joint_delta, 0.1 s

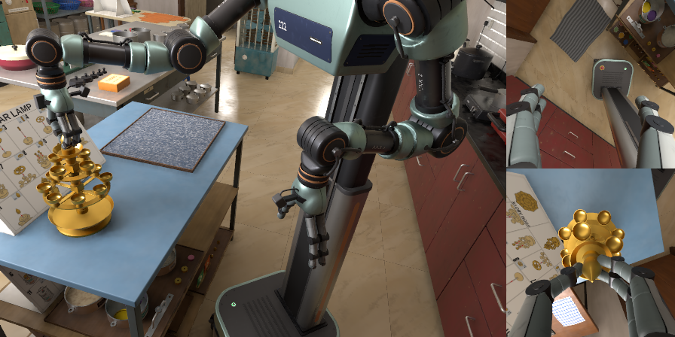R joints 43 0 55 0 -98 -119, 632 -238 1057, 0 0 -100, -48 88 0, 17, tips 0 -17 145, 12 18 146, -12 15 146. L joints -41 -1 140 -1 -99 89, 204 237 1016, 0 0 -100, -1 -100 0, 126, tips 0 75 145, 12 -74 147, -12 -74 147. Torso joints 940. Base. Camera 571 646 1526, -41 -73 -55, -90 43 10

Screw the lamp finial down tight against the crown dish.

R496499507498496780485t500512495i500491497m500493497 L499501501501501501500 B500500500
